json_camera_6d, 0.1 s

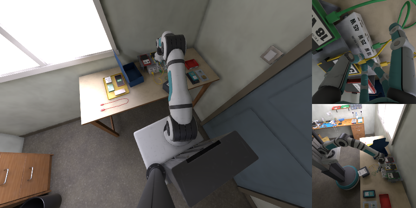R 34 -411 1052, -3 24 97, -86 49 -15, 10, tips 0 -13 147, 92 -30 144, 9 10 147, -6 11 146, -92 -30 143. Base. Camera 1692, 0 -46 -89
{"arm": {"position": [0.034, -0.411, 1.052], "rotation": [0.507, 0.840, -0.193, -0.861, 0.487, -0.145], "gripper": 0.010, "thumb": [0.000, -0.013, 0.147], "index": [0.092, -0.030, 0.144], "middle": [0.009, 0.010, 0.147], "ring": [-0.006, 0.011, 0.146], "little": [-0.092, -0.030, 0.143]}, "base": [0.000, 0.000, 0.000]}

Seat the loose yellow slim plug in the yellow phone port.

{"arm": {"position": [0.033, -0.414, 1.052], "rotation": [0.508, 0.841, -0.188, -0.861, 0.488, -0.144], "gripper": 0.000, "thumb": [0.000, -0.007, 0.144], "index": [0.092, -0.030, 0.144], "middle": [0.004, 0.005, 0.144], "ring": [-0.004, 0.006, 0.144], "little": [-0.091, -0.030, 0.144]}, "base": [0.000, 0.000, 0.000]}
